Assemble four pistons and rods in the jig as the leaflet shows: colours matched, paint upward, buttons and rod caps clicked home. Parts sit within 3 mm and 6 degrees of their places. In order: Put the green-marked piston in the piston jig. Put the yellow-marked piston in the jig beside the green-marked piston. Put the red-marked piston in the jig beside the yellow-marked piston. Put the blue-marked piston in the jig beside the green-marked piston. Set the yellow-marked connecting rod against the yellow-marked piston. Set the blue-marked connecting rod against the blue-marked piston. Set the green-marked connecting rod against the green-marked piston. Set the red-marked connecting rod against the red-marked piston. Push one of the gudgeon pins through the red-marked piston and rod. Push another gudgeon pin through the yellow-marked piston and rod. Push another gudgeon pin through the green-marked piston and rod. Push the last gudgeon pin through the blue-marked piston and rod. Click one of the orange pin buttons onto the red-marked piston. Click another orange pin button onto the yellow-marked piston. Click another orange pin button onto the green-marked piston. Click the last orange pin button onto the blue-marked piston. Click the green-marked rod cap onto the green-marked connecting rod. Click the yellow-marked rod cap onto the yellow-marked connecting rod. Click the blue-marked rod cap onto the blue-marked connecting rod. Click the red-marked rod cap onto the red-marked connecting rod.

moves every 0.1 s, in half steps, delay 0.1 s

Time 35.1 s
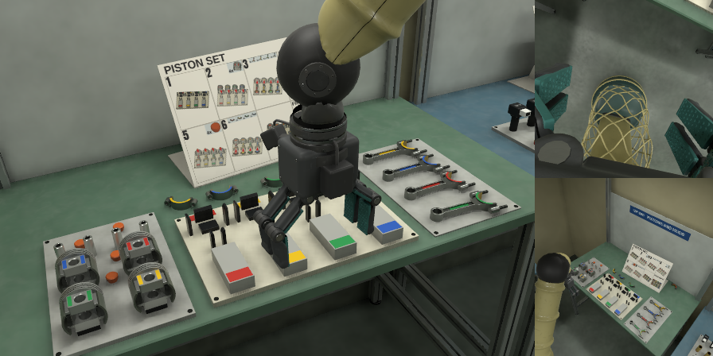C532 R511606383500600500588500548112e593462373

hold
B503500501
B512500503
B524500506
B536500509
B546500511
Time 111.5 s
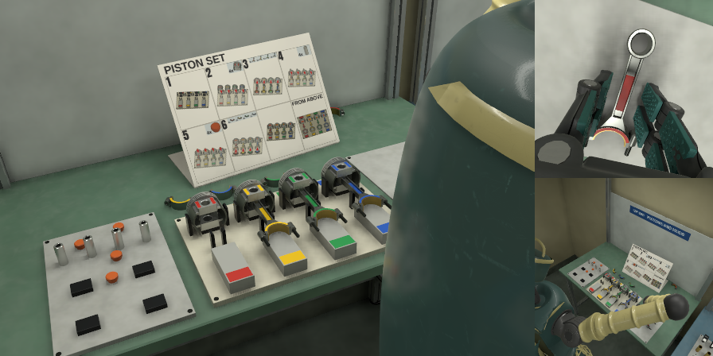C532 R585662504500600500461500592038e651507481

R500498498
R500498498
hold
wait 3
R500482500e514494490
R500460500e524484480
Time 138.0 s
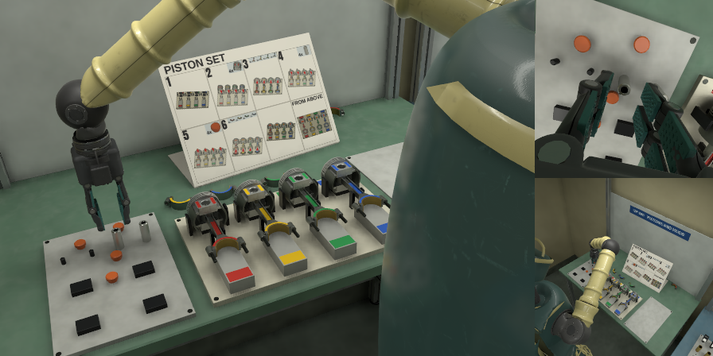C532 R416647461501600500592499539036e517523460

hold
hold
R502508500
R502518500500500502500
R502526500
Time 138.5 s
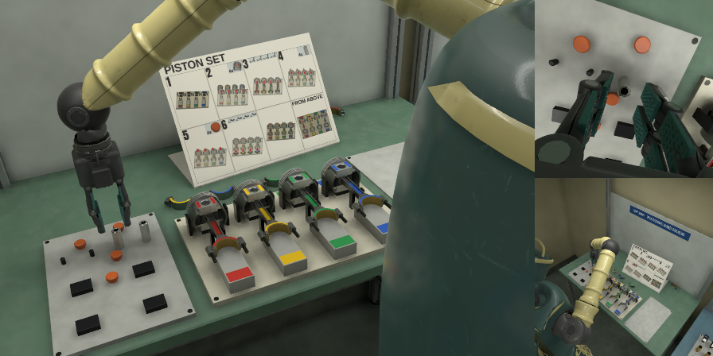C532 R417649461500600500592500539036e516524460

R502526500
R502522500
R500516500
hold
hold
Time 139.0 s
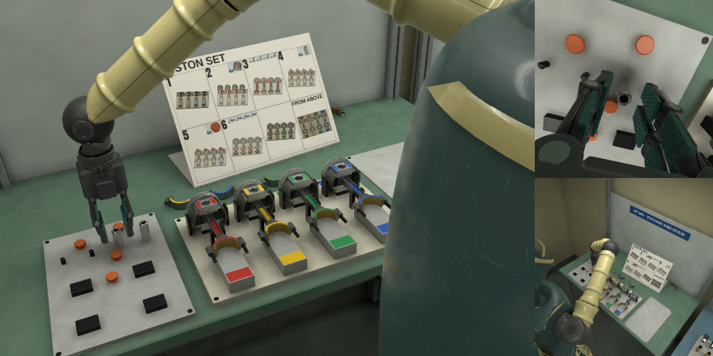C532 R417655461500600500592500539036e515527460

R500498500500500500464
hold
R500500500
hold
hold
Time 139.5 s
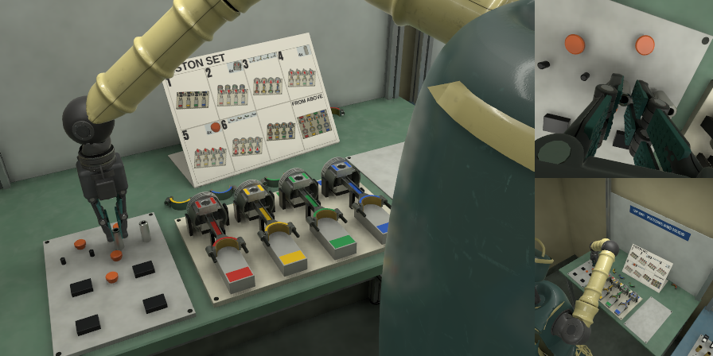C532 R417654461500600500592500539014e515527460

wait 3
R500484500
R500464500
R500436500e518464500
R504418499e527454502
R520412506e539444507
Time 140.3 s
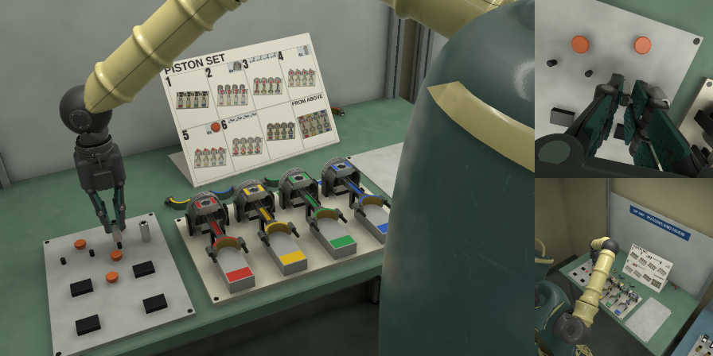C532 R417647461500600500592500539013e517523459

R543420515e551440515
R570446527e563444524
R590476534e573452532
R601494538e576460535
R601498538e576466533
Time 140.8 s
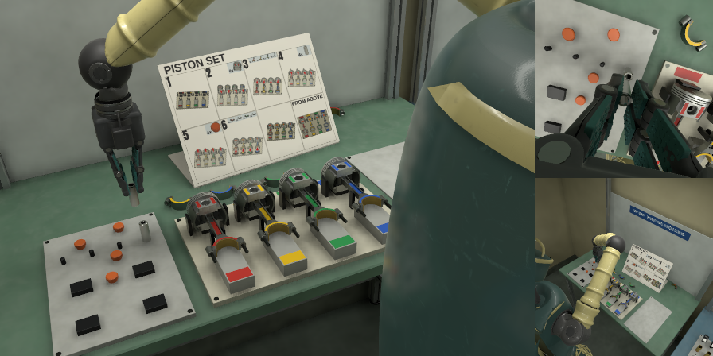C532 R431631466499600501592501539013e532507464

R601498538e575468531
R603500537e577470529
R601500538e576474527
R601500538e578476525
R601498538e580478524
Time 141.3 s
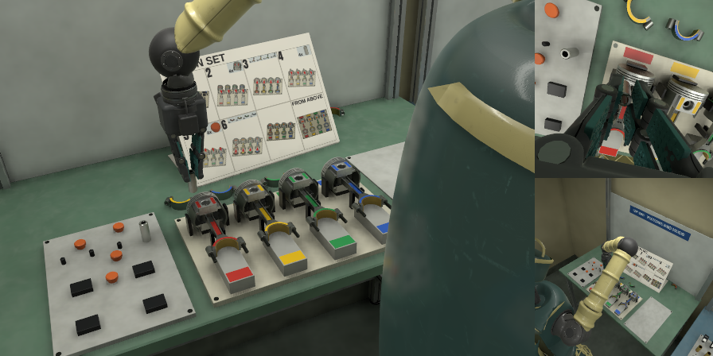C532 R458631476499600500592501539013e553499472

R601500538e579480522
R601500536e578484518
R601500538e582486517
R599498538500500498500e584488515
R599500536e581490514
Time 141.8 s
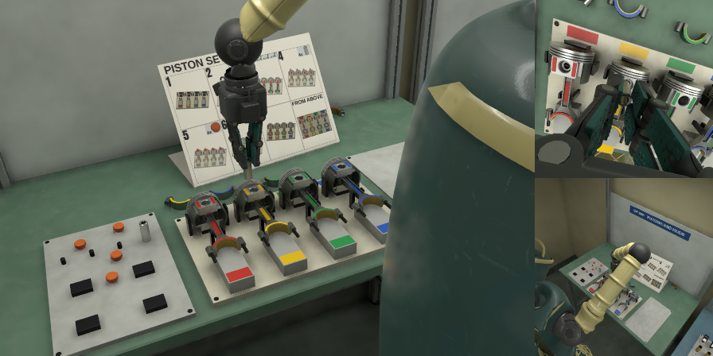C532 R486631486499600500592501539013e575493478

R592508534e573496512
R581516528e560500510
R554520520e535506510
R527522510e512508507
R509514504
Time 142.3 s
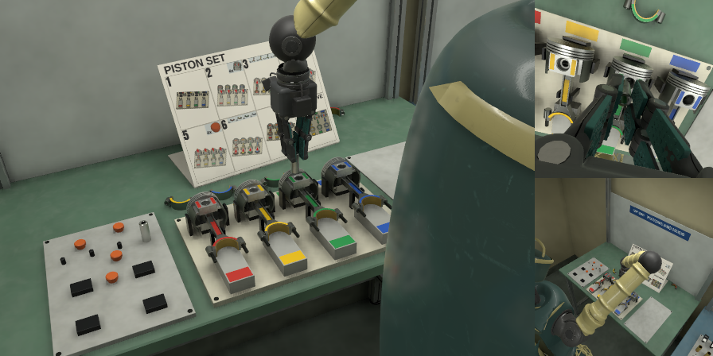C532 R508634494499600500592501539013e594492481

R502504500
hold
hold
hold
R498504499
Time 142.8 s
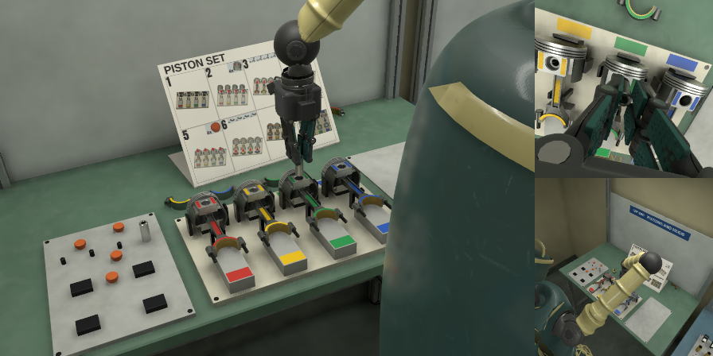C532 R509635494500600500592500539013e594493481

R498508499
R498510499
R498510499
R500510500
R500510500
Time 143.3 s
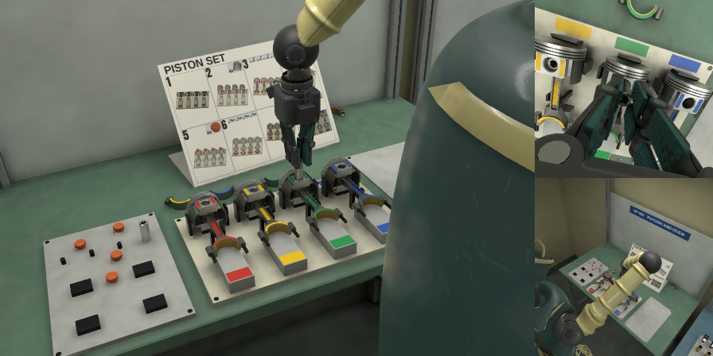C532 R509638494500600500592500539013e592494482

R500510500
R500510498
R500510498
R500510500
R500510500
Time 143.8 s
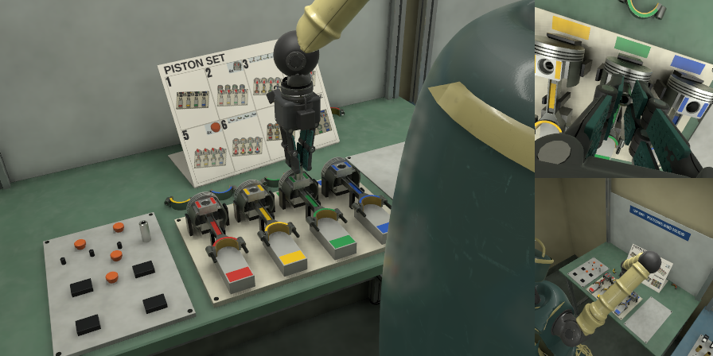C532 R509641494500600500592500539013e590495482

R500510500
R500510500
R500510500
R500508498
R500508498e497508505
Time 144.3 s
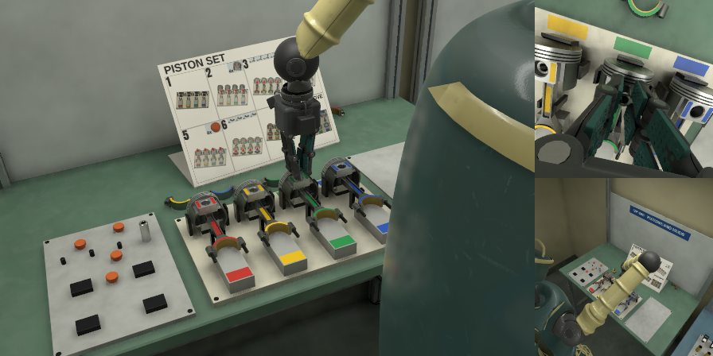C532 R509644494500600500592500539013e589497483

hold
hold
hold
R500500500500500500515
hold
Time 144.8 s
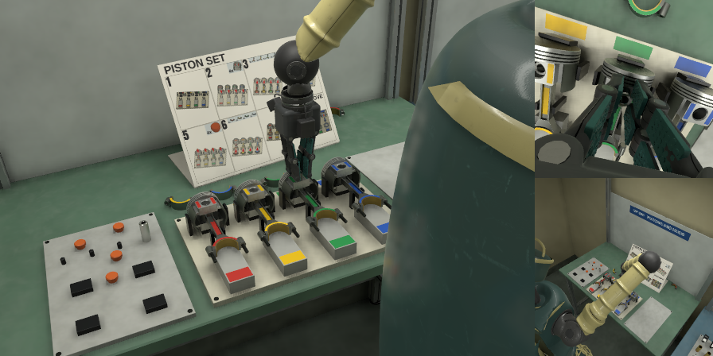C532 R509645494500600500592500539013e588497484

hold
hold
hold
hold
R498484499
R493470496500500500508
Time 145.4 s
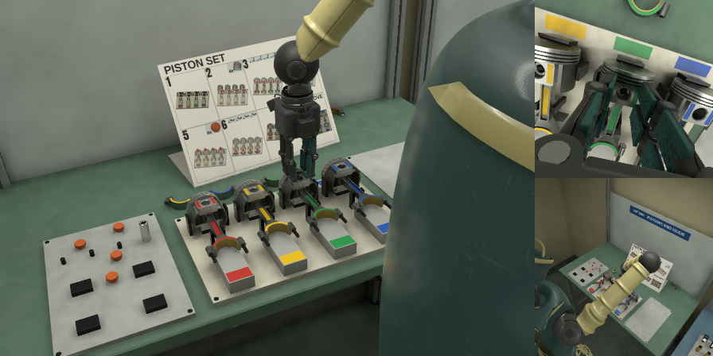C532 R509645494500600500592500539028e588498484

R466466487
R437472476e460494489
R413484469e438504490
R404496467e423512489
R403502465e419516486
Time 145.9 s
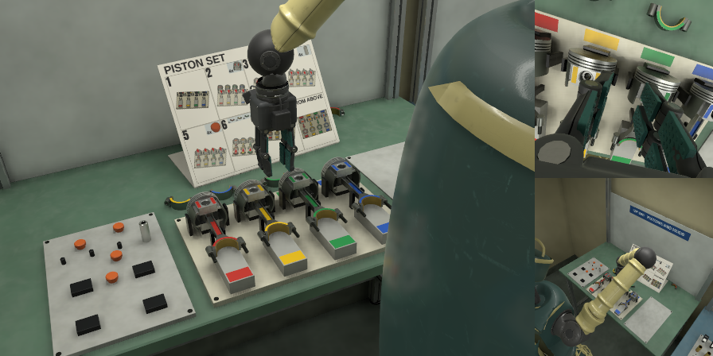C532 R494638489500600500592500539036e582495481

R405504463e418518484
R403502463e420520484
R401504466e422522484
R401504466e423524479
R403504465e425526479
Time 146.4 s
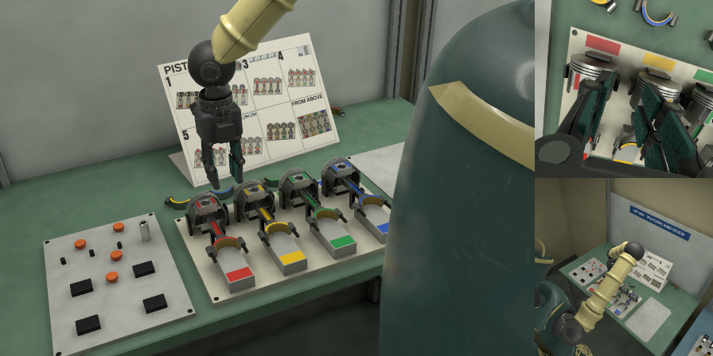C532 R468639480501600500592500539037e559500477

R403504465e427528476
R403504463e426530474
R403506465e428534474
R406510467e430536473
R415520469e434540474
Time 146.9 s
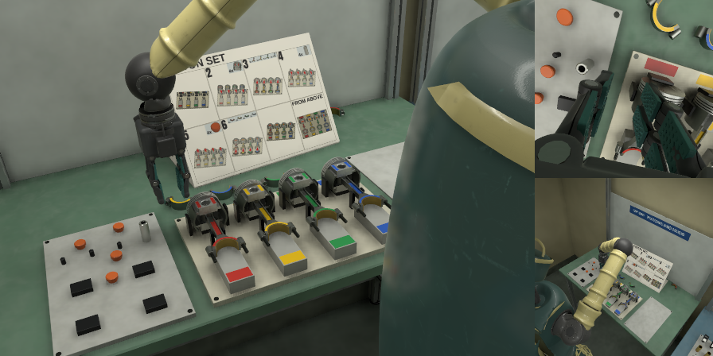C532 R442640471501600500592500539037e539508470

R428528474e441542477
R455532484e460536487
R480528492
R496516499
hold
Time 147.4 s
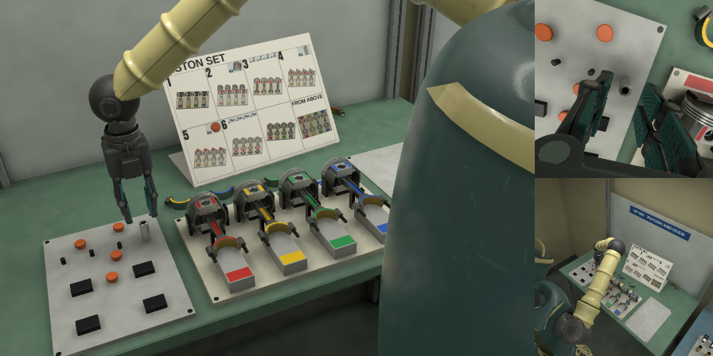C532 R429648467501600500592500539037e526519466

hold
hold
R502508500
R504518499
R506524499
R504526499
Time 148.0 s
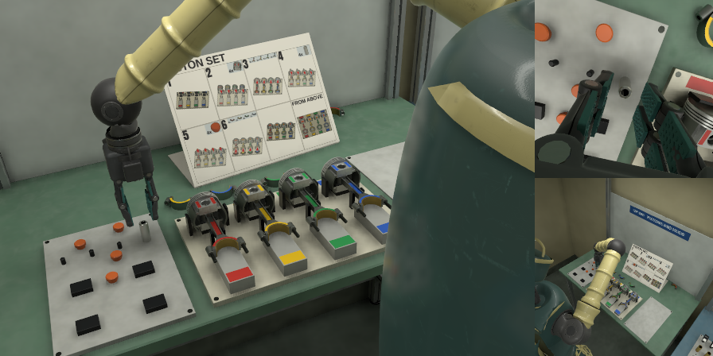C532 R429649467500600500592500539037e525520466

R502522500
R500516500
R500508500
hold
hold
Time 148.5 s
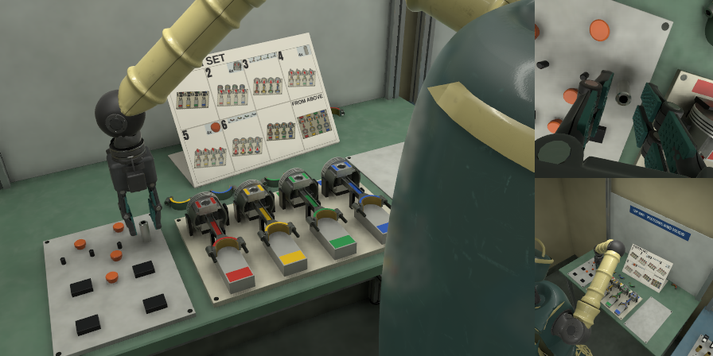C532 R430655467500600500592500539037e524522466

R500498500502500500464
hold
hold
hold
hold
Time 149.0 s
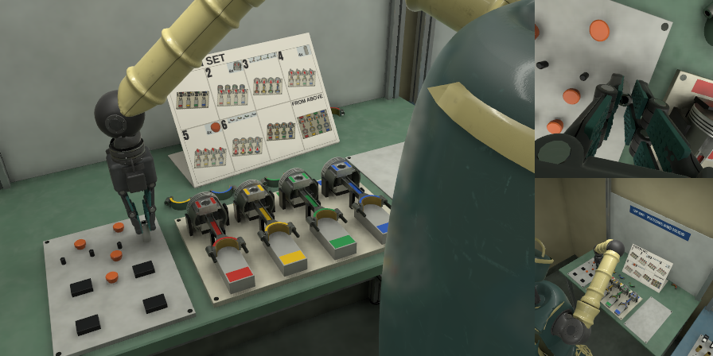C532 R430654467500600501592500539013e523522465

hold
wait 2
R500484500
R500464500e515484505
R500436500
R504416499
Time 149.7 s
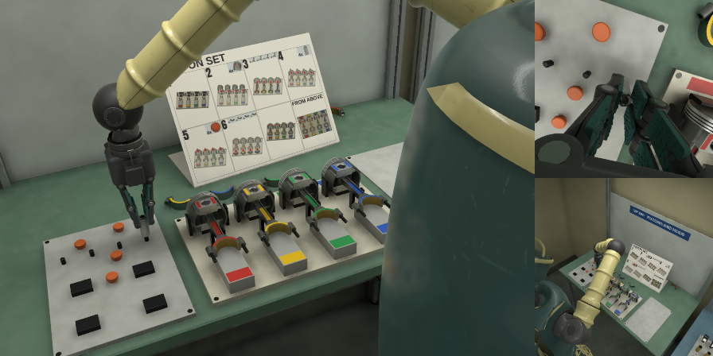C532 R430650467500600501592500539013e525520465

R520410506
R541420515e557446513
R570448527
R591476536
R601494538e582468534
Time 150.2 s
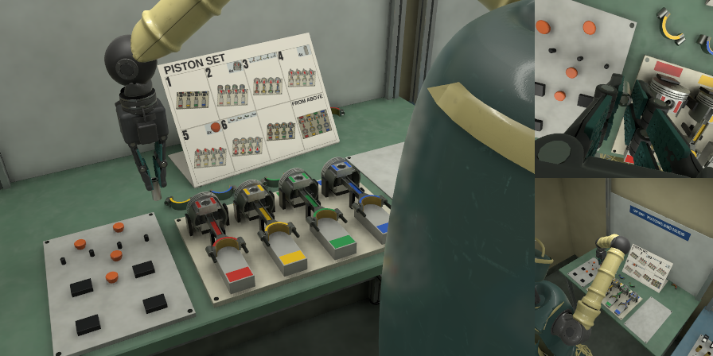C532 R441631471500600501592500539013e537505467

R601498538
R601500538
R601500538e580478526
R601500538
R604500539498500499500
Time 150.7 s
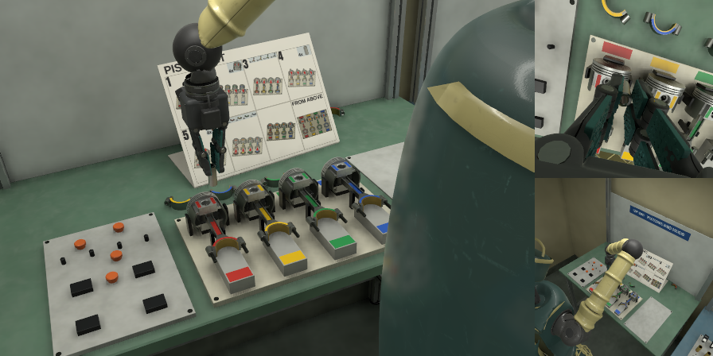C532 R468631481499600501592500539013e559497474

R601498538e585486521
R601500538e589488520
R601500538e586490517
R601500538e587492512
R601498538e589492510
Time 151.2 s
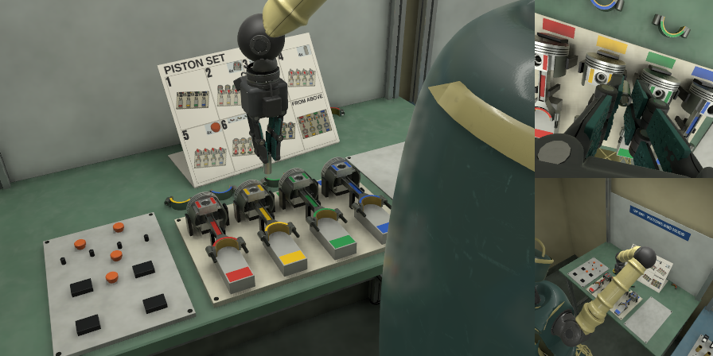C532 R496631491499600500592501539013e583493480

R601500538e588496508
R599500538e590498505
R599502538e589502503
R593506536e581504501
R581514530e566508503
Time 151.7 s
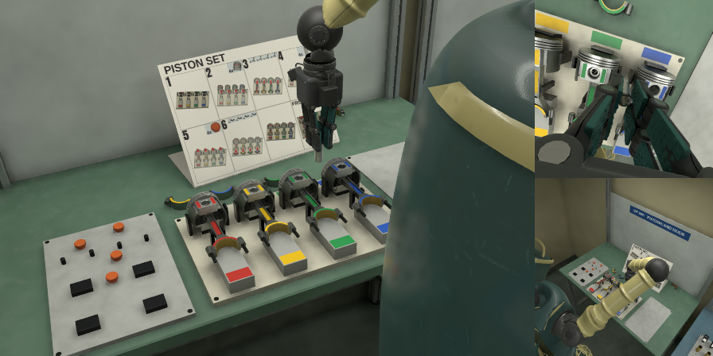C532 R523631501499600500592501539013e608493481

R554520520e538510505
R527522510e512510505
R509514504
hold
R500498498
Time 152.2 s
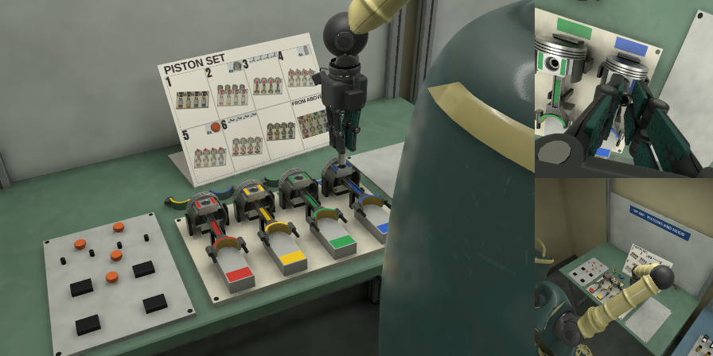C532 R533636505500600500592500539013e618495483

hold
hold
R498504499
R496508499
R498510499
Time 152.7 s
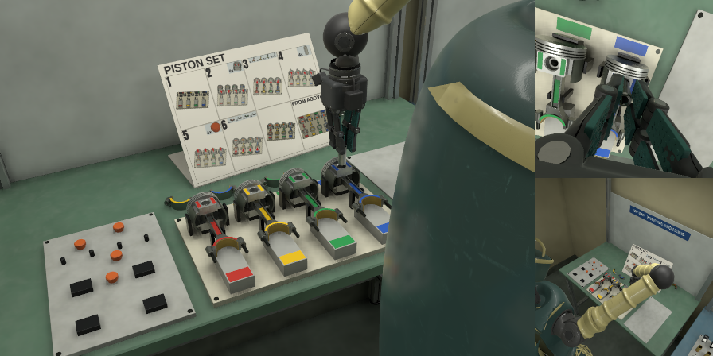C532 R533636505500600500592500539013e617495483

R498510499
R500510498
R500508500
R500510498
R500510498
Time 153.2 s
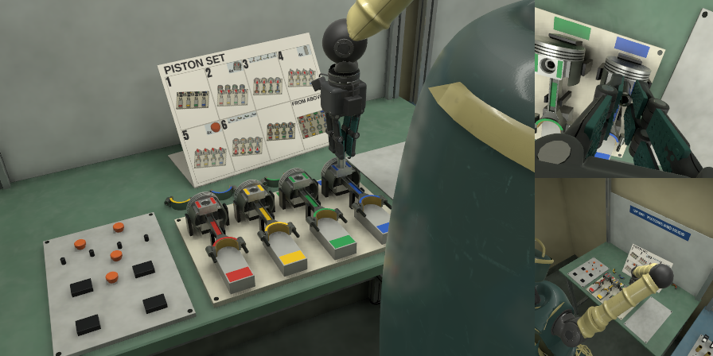C532 R533639505500600500592500539013e615496483

R500510500
R500510500
R498510499
R498510499
R500510498e497506505
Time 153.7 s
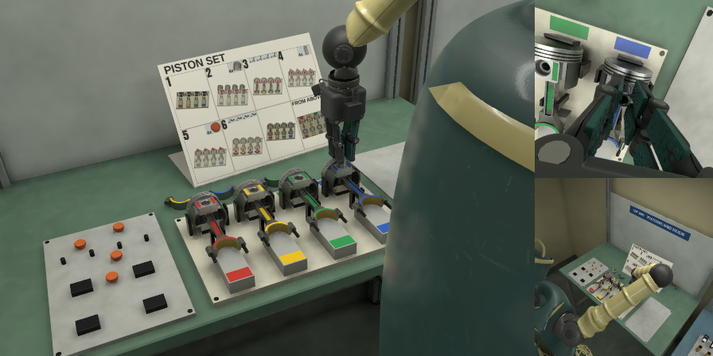C532 R533642505500600500592500539013e613497484

R500510498e499506504
R500510500e495504503
R500508500e497504503
Re499504502
hold
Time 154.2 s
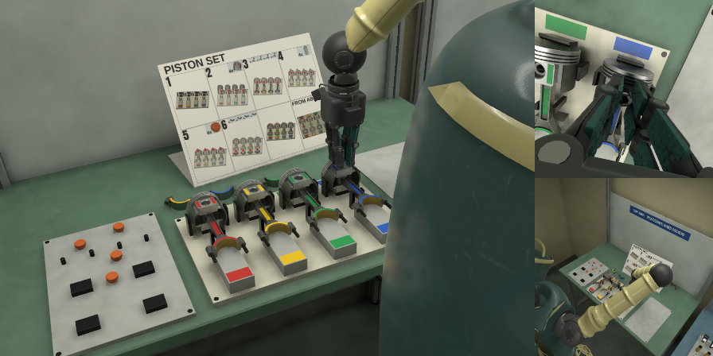C532 R533645505500600500592500539013e612499485

hold
R500500498502500500515
hold
R498498499500500500500
hold
R500500500
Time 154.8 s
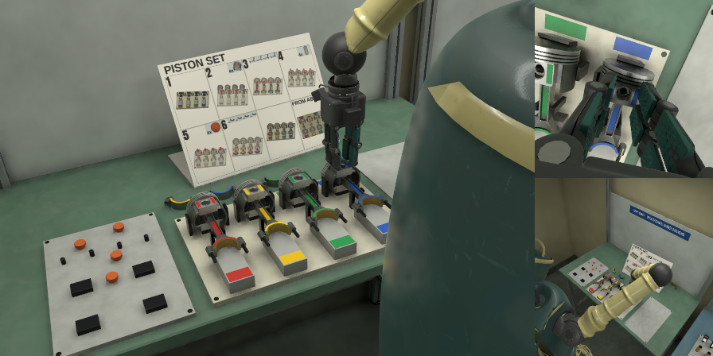C532 R533645504500600500592500539029e612498485

hold
hold
hold
R498484499
R492468494500500500508
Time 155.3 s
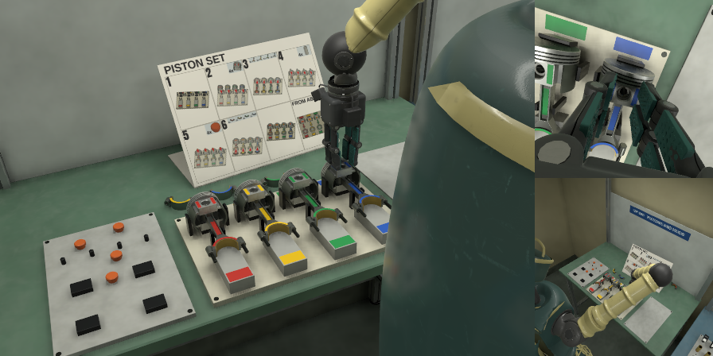C532 R533645505500600500592500539028e612499485

R466464477e487484489
R437472459e455484490
R415486446e426486491
R408496444e413490490
R406500442e409496489
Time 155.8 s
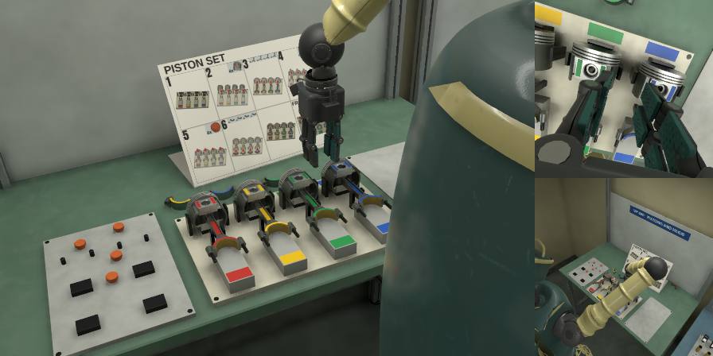C532 R519638496500600500592500539036e604494483

R408502440e409498489
R408504440e410500486
R406502440e411502482
R408504442e415506481
R410502441e417508479
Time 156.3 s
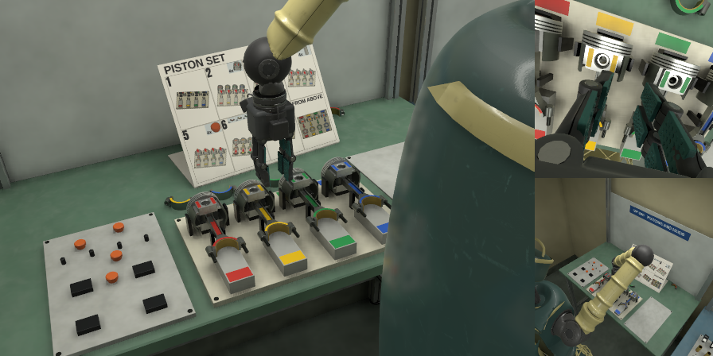C532 R494639480501600500592499539036e578494479

R410502441e418510476
R408504442e420512474
R406502442e421514471
R408502440e423516471
R410504439e423518469
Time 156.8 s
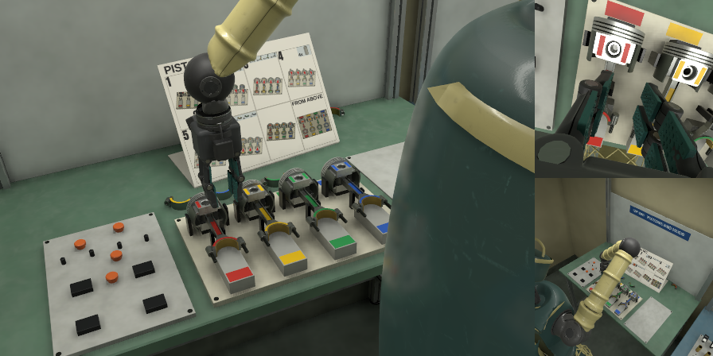C532 R469640465501600500592499539036e555497472

R408504442e424520467
R408504442e428524466
R408502442e430524463
R410502441e432526463
R408504440e431530461
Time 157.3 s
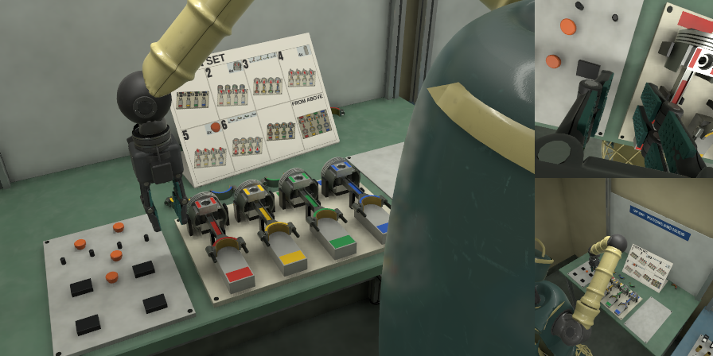C532 R444640449501600500592499539037e535503463

R408510442e431534459
R413518445e433540460
R429538453e438546465
R449554467e449550475
R474552484
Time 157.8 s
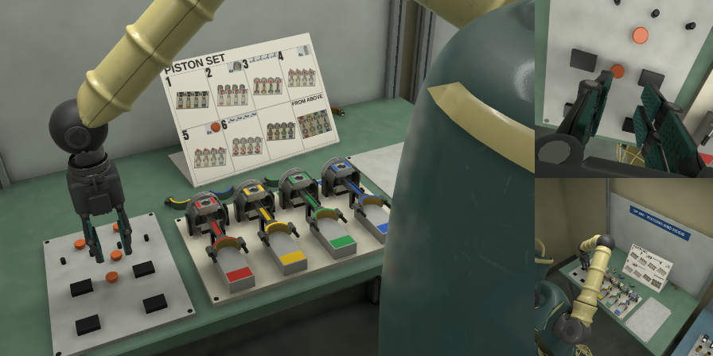C532 R422647435501600500592499539036e516513452

R493540497
R502520501
hold
hold
R500500500
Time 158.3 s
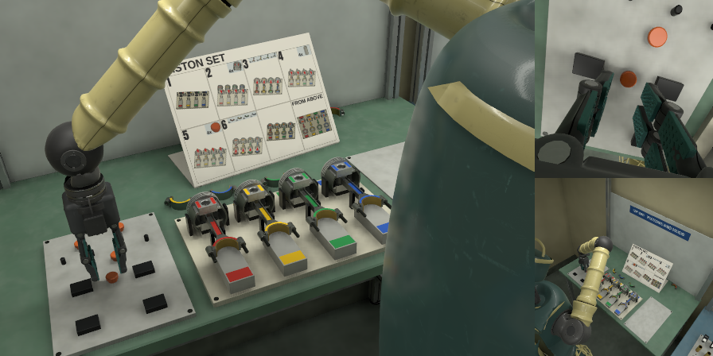C532 R420654434500600500592500539037e511519450

R500502500
R502510500
R504518499
R504526499
R504530499
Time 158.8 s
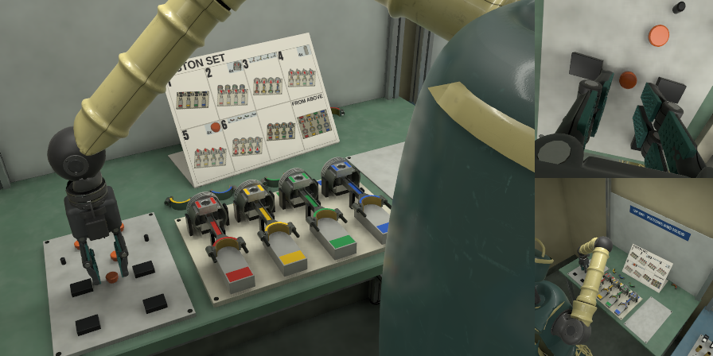C532 R420656434500600500592500539036e510520450

R504528499
R502520500e497516507
Re502510508
R500502500500498502500
hold
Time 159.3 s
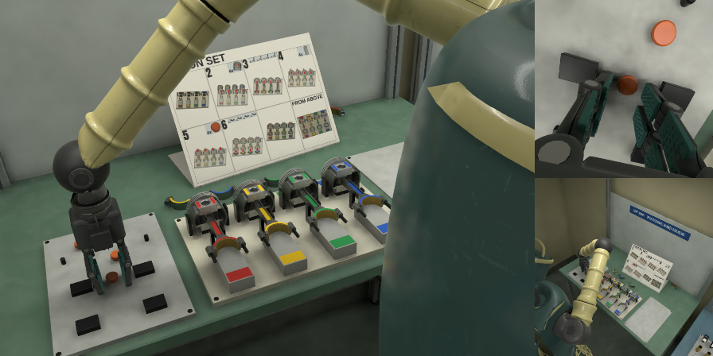C532 R421662434500600500592500539037e509524451

hold
hold
R500500500500500500464
hold
R500498500
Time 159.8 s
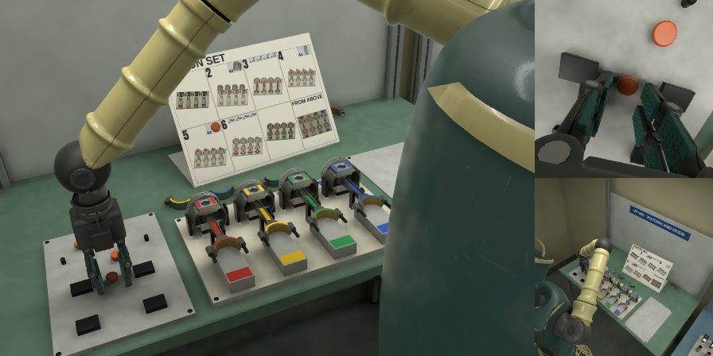C532 R421662434500600500592500539028e509524451

hold
hold
R500500500
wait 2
R502486501
R508470506
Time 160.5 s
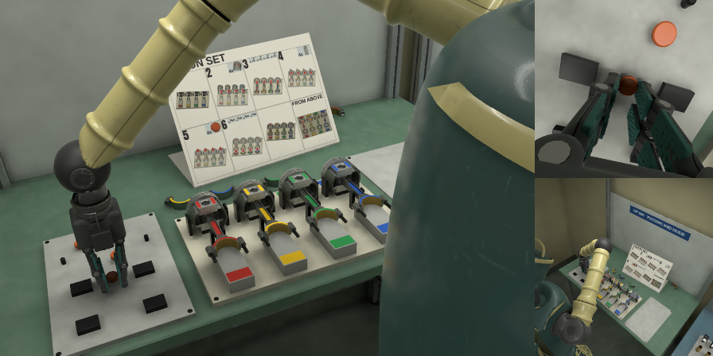C532 R421661434500600500592500539021e509524451

R524454521
R542448537
R556448553e561454539
R566454560e568458545
R571460563e570462545
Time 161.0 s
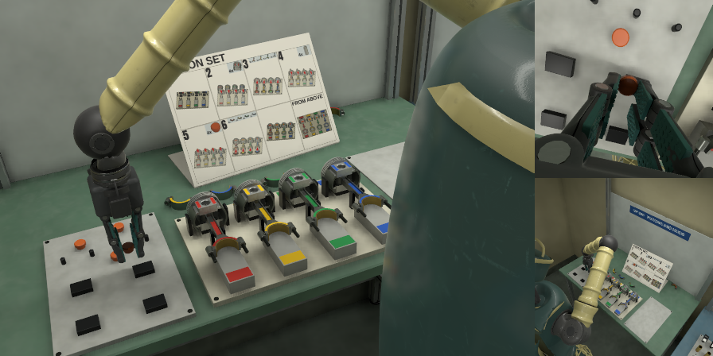C532 R431649443499600501592501539021e519514456

R571464563500502498500
R569464564
R569462564500500498500e575470538
R571464565e579472539
R571474565e574478534
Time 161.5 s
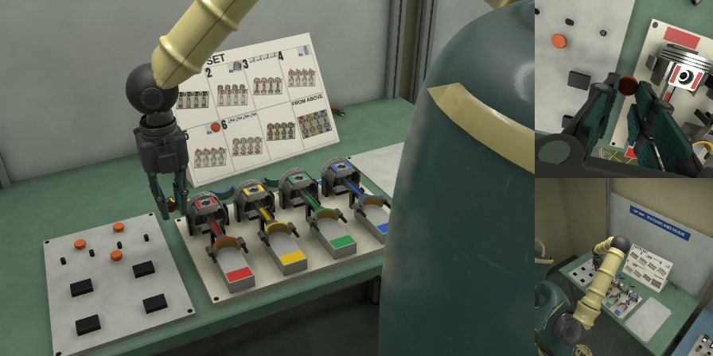C532 R450639460499600500592501539021e538503466

R560496556e554492530
R547520540
R524530523
R506530507
R500516498
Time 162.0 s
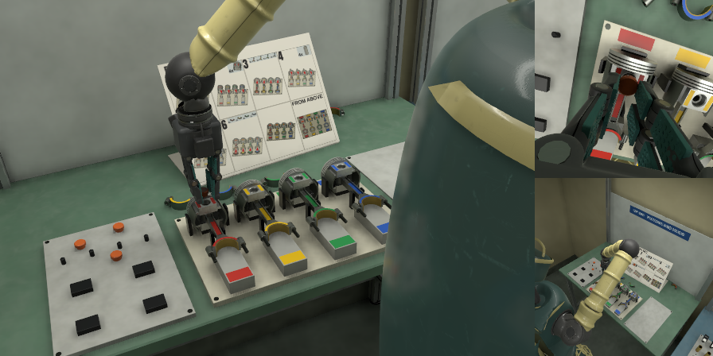C532 R462641471500600500592501539021e551502474

R500504498
hold
hold
R502506500
R504510499
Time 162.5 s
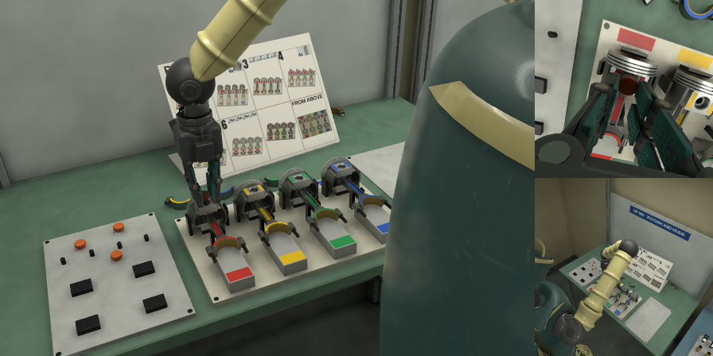C532 R462643471500600500592500539021e550503473

R503514497
R502514500
R500514500
R500516500
R500520500e493514504
